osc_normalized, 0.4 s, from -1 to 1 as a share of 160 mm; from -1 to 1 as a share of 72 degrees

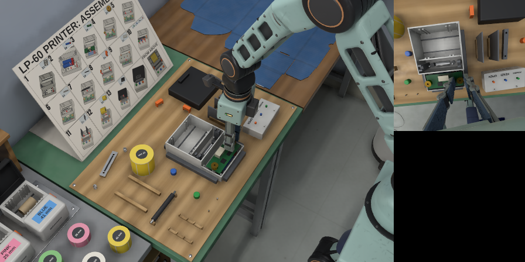R 454 -77 49, 1 0 -100, 14 -99 0, 26. Base. Camera 120 628 1093, 32 -52 -79, -85 -53 0

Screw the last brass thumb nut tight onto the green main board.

[-0.005, -0.002, 0.001, -0.002, -0.001, 0.710, 0.62, 0.000, 0.000, 0.000]
